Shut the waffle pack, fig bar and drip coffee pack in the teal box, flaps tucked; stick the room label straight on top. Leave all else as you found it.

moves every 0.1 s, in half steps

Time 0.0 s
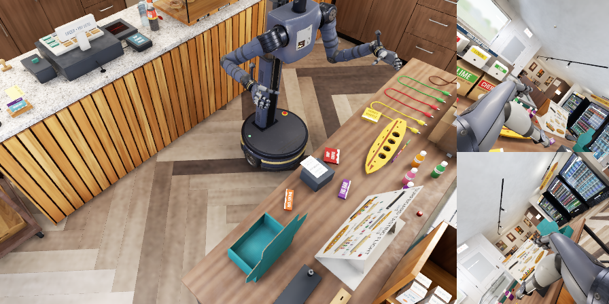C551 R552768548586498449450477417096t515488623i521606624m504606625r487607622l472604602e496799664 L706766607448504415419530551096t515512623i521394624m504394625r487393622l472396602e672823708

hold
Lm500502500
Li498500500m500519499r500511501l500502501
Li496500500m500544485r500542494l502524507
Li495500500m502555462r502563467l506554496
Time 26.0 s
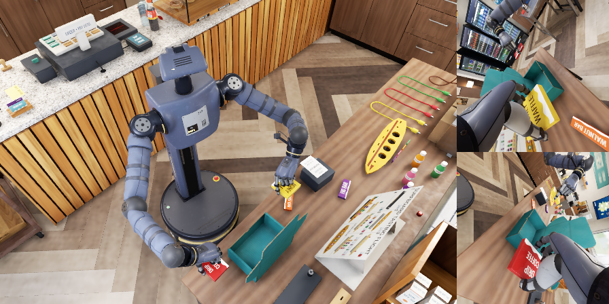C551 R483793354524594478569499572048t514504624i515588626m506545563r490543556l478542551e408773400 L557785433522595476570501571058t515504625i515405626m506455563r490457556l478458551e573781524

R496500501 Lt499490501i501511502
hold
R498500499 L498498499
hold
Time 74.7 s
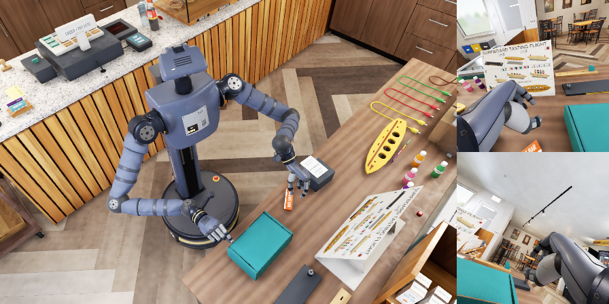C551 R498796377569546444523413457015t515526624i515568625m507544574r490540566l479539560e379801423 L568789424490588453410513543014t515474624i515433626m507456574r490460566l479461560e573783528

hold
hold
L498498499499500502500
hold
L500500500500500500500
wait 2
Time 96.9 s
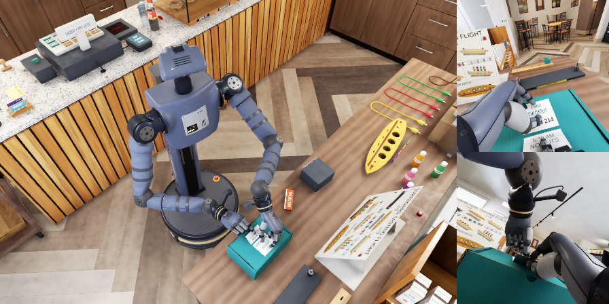C551 R521812393575544451526412460000t516542624i517552625m507545563r490543556l478542551e400819439 L536812382478587457422511562012t516472624i515433626m507456574r490460566l479461560e550791494

R500498500t501502499i501497499
R501496498t500499500i500501500
R503494497t500498500i499502500 Lt498504501
R503494497t500497500i499504500
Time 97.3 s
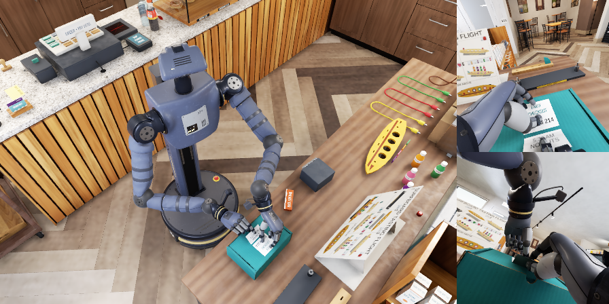C551 R521812393575544451526412460000t515540624i517553625m507545563r490543556l478542551e400818439 L536812382478587457422511562013t516472624i515433626m507456574r490460566l479461560e550791494

R501494498t500496500i499505500 Lt498504500
R500494500t500494500i499507500m500498503r500500503l500498504
R498496499t500494500m500499504r500499504l500499503 Lt498505500
R498498501t501495500m500499508r500498507l501498506 Lt497504501
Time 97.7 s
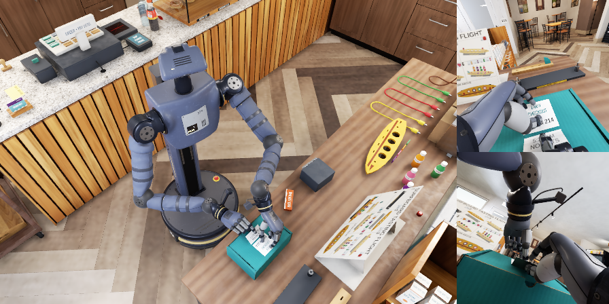C551 R522810393575544451526412460005t514532624i516559625m507544566r490542559l478540554e400818438 L536812381478587457422511562013t516473624i515433626m507456574r490460566l479461560e550791494

R495498503l501499504 Lt497504501
R495498503m499501504r500501503l500500503
R495498503t501502499m499500502r500500502l500500502 Lt497504501
R495500505m500500502r500500502 Lt497504501
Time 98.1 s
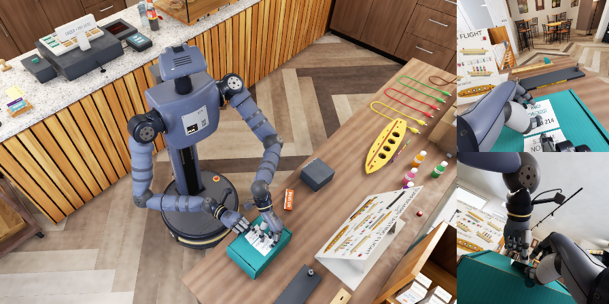C551 R521810393575544451526412460010t514528625i515561625m506544572r490541564l478540558e399818438 L536812381478587457422511562014t516474624i515433626m507456574r490460566l479461560e550791494

R495500505t502504499m500500502
R495498505t502504499m500500502l501500501
R495498505t502505499r500499501
Rt502505499 Lt497502500
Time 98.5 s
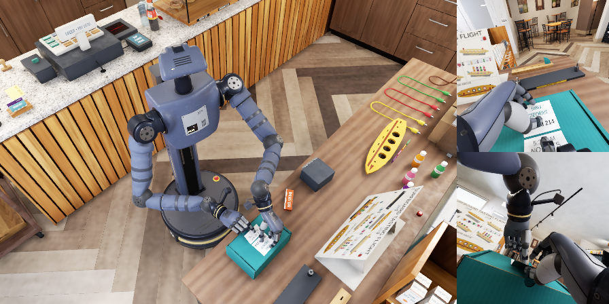C551 R520810394575544451526412460009t514528624i515561625m506544574r490541565l479539559e399818439 L536812381478587457422511562016t515475625i515433626m507456574r490460566l479461560e550791494

R495498505t502506499
R495498505
R495498505t501504500 Lt497500500
R495502503
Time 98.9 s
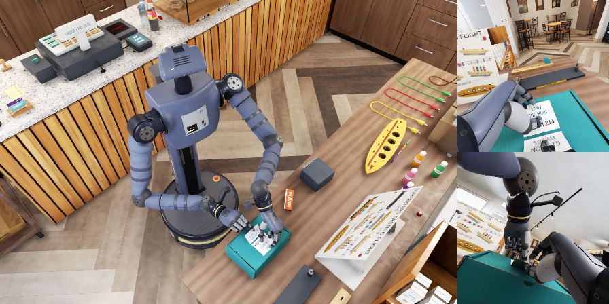C551 R519809395575544451526412460003t516534624i515561625m506544574r490540566l479539560e398818439 L535812381478587457422511562016t515475625i515433626m507456574r490460566l479461560e549791494

R498502501t499499501 Lt496500500
R498502501
R498502501
R498500501 Lt497499500
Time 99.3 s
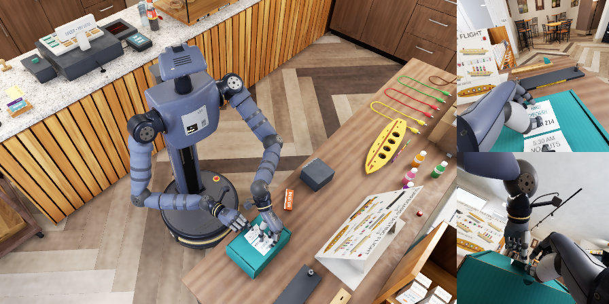C551 R518810396575544451526412460004t515533625i515561625m506544574r490540566l479539560e397819440 L535812381478587457422511562015t515475625i515433626m507456574r490460566l479461560e549791494

R498500501
R497502503
hold
hold
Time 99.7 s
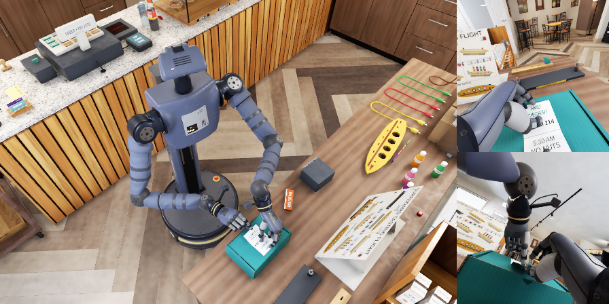C551 R518809397575544451526412460004t515533625i515561625m506544574r490540566l479539560e396819440 L535812382478587457422511562015t515475625i515433626m507456574r490460566l479461560e549791494

Lt496499500
hold
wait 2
R501502496 Lt497498499
hold
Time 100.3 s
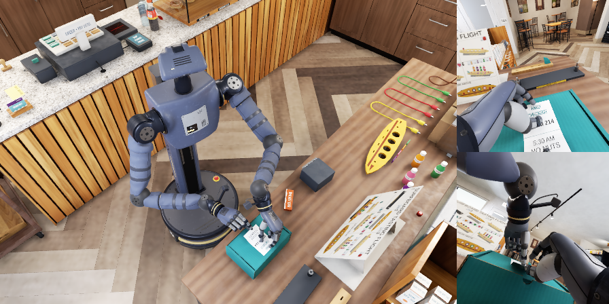C551 R518809397575544451526412460004t515533625i515561625m506544574r490540566l479539560e396819440 L535812382478587457422511562015t515474625i515433626m507456574r490460566l479461560e549791494

R503502497
hold
hold
R501502498
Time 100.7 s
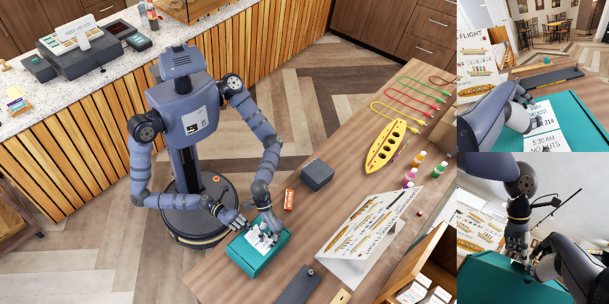C551 R518810396575544451526412460004t515533625i515561625m506544574r490540566l479539560e396819440 L535812382478587457422511562015t515474624i515433626m507456574r490460566l479461560e549791494

R500502500
R498502501
R489500501
R475494501 Lt496498500
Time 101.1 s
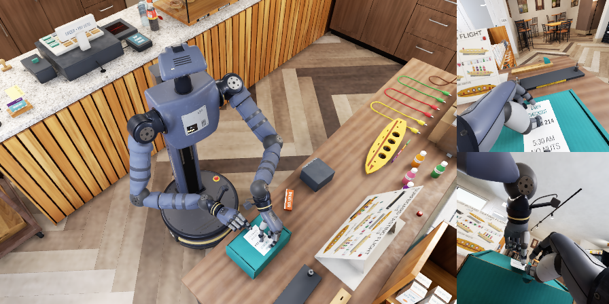C551 R517810397575544451526412460004t515533625i515561625m506544574r490540566l479539560e395819440 L535812382478587457422511562015t515474624i515433626m507456574r490460566l479461560e549791494

R457488498e455486491 L501506496
R440482492 L499496496
R430474476 L491490504
R427464457 L476488518t499499500
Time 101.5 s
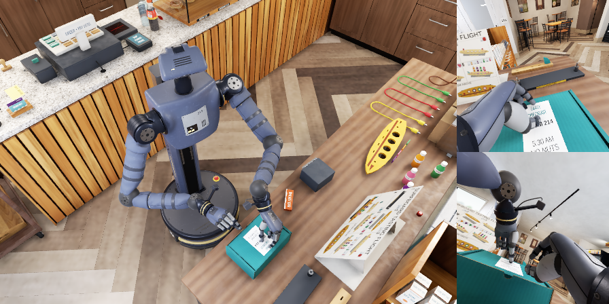C551 R504806394575545451526412460004t515533625i515561625m506544574r490540566l479539560e382814438 L534811381478588457422510562013t512472624i515433626m507456574r490460566l479461560e549791493

R429456443e434446467 L466490532t503501500
R432452438e437440464 L463496537
R439454435e447442468 L471508529
R449456436 L486524515t501501500
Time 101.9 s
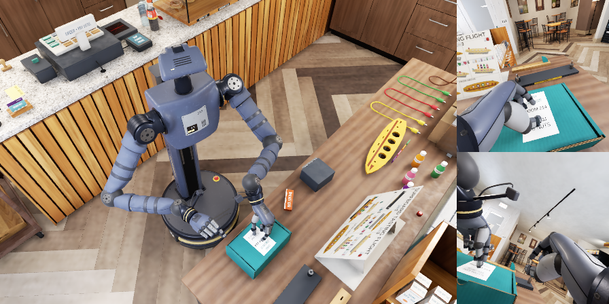C551 R489796381575544451526412460004t515533625i515561625m506544574r490540566l479539560e369802431 L527811388478587457422511561014t514473624i515433626m507456574r490460566l479461560e549794496

R458460443 L495524505
R465466449
R470474458 L500510500
R478480467
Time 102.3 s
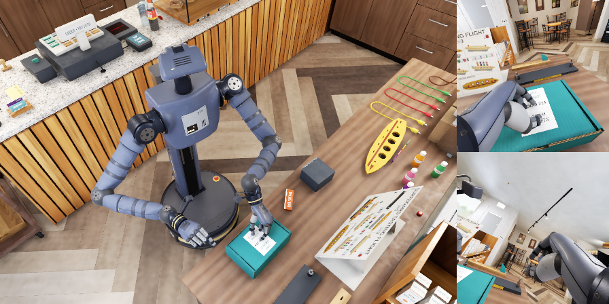C551 R481788370575544451526412460004t515533625i515561625m506544574r490540566l479539560e363794428 L526813389478587456422511561012t516472624i515433626m507456574r490460566l479461560e549795497

R487488478 Lt498503501
R494494490
Lt498504501
R501502498
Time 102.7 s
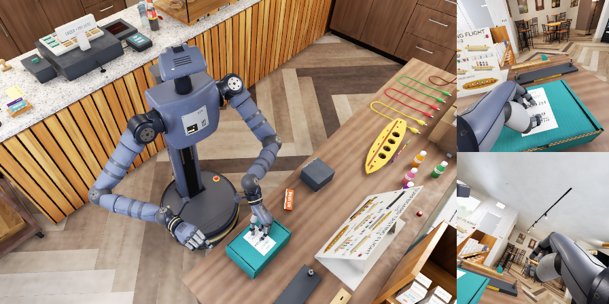C551 R479786368575544451526412460004t515533625i515561625m506544574r490540566l479539560e362792427 L526813389478587457422511561012t516472624i515433626m507456574r490460566l479461560e549795497

Lt497505501
R495498496t500492500i500508500 L502494499t497514501i500492500
R484488491t500483500i500517500 L502470499t497526500i500484500e508482492
R478482490t500478500i500522500 L511446513t498525499i500485500
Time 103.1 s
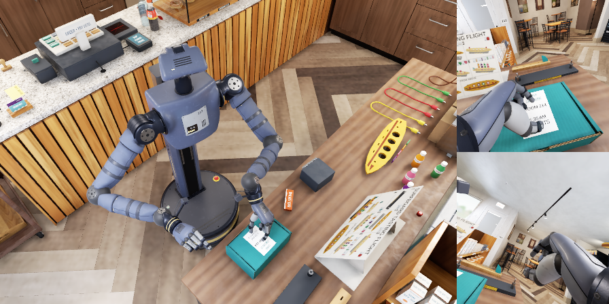C551 R477784366575545451526412460021t515522625i516572625m506544574r490540566l479539560e360791428 L527809389478587457422511562036t513489625i515421626m507456574r490460566l479461560e550794497

R479482492 L525436538t501509499
R487488496 L539438561t502498500
L551446579
R500498500 L554454582t501496500e555484565
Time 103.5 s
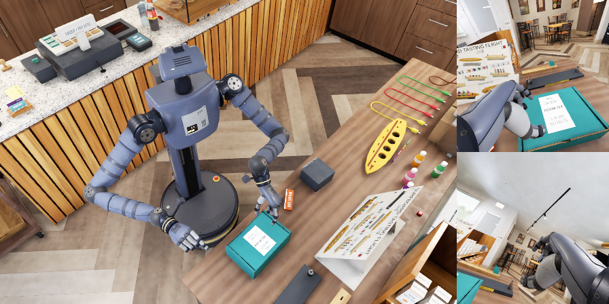C551 R474782365575544451526412460039t515510625i515584625m506544574r490540566l479539560e358788428 L534797401478587457422511561041t515493624i515416626m506456574r490460566l479461560e558791504

L549460576t500498500e549480562
L542464566
L534470555
L529476543
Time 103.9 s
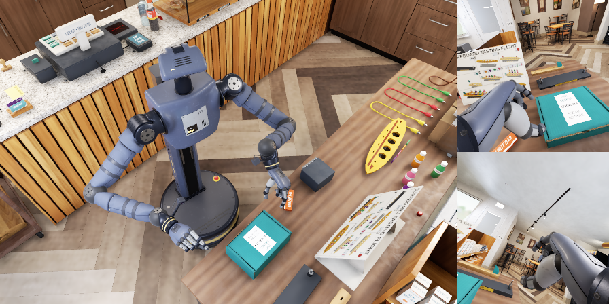C551 R474782365575544451526412460040t515509625i515584625m506544574r490540566l479539560e358788428 L545788417478587457422511561039t515491624i515416626m506456574r490460566l479461560e567787517

L522482533
L515488521
L506496510
hold
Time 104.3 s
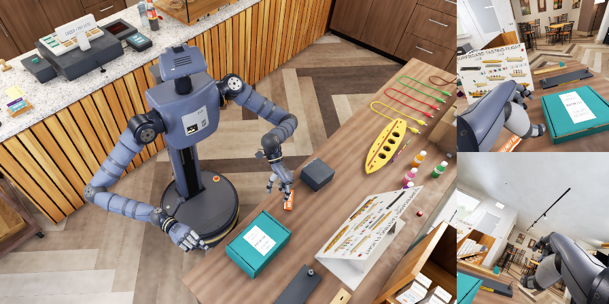C551 R475782365575544451526412460040t515509625i515584625m506544574r490540566l479539560e358788428 L547786421478587457422511561039t515491624i515416626m506456574r490460566l479461560e570786522

L500500500
hold
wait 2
R498500501
hold
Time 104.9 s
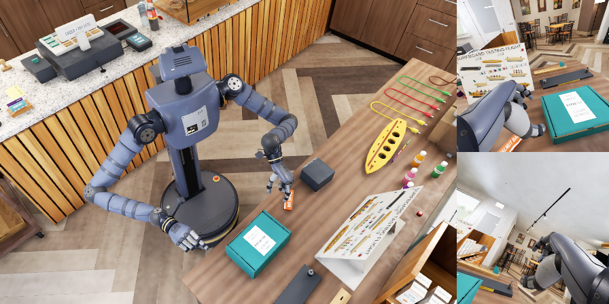C551 R474782365575544451526412460040t515509625i515584625m506544574r490540566l479539560e358788428 L547786421478588457422511561039t515491624i515416626m506456574r490460566l479461560e570786522

R499498502
hold
hold
hold
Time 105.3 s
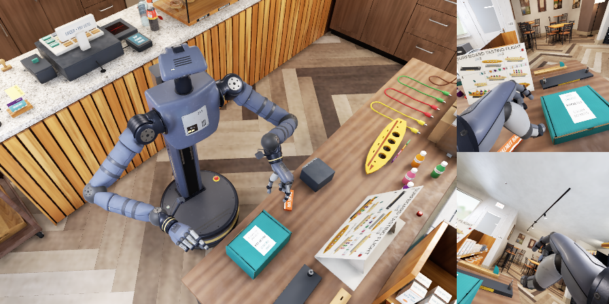C551 R474782366575544451526412460040t515509625i515584625m506544574r490540566l479539560e358788428 L547786421478588457422511561039t515491624i515416626m506456574r490460566l479461560e570786522

hold
hold
R500500500
hold
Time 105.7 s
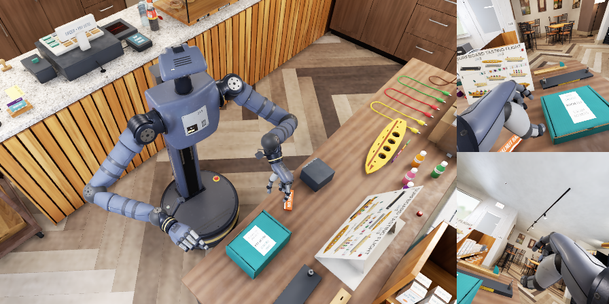C551 R474782365575544451526412460040t515509625i515584625m506544574r490540566l479539560e358788428 L547786421478588457422511561039t515491624i515416626m506456574r490460566l479461560e570786522

hold
hold
hold
hold
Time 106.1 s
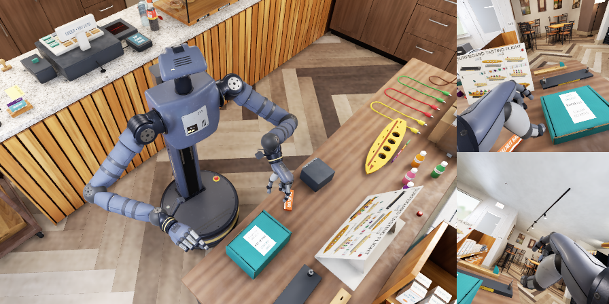C551 R474782365575544451526412460040t515509625i515584625m506544574r490540566l479539560e358788428 L547786421478588457422511561039t515491624i515416626m506456574r490460566l479461560e570786522

done
